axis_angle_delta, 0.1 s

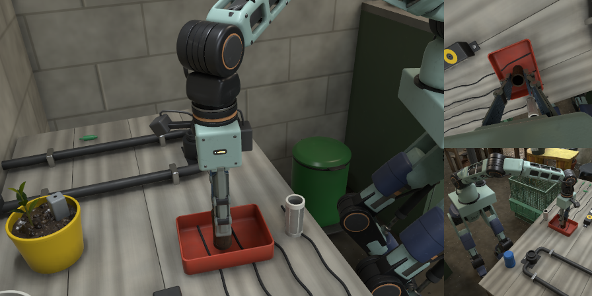R 541 381 64, 0 0 -100, 16 -99 0, 29. Base. Camera 500 890 497, 6 -86 -51, -100 -4 -5

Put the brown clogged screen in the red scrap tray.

position: 0.0 0.0 -0.1; rotation: -0.64 0.75 -0.16 0.2; gripper: 6.2
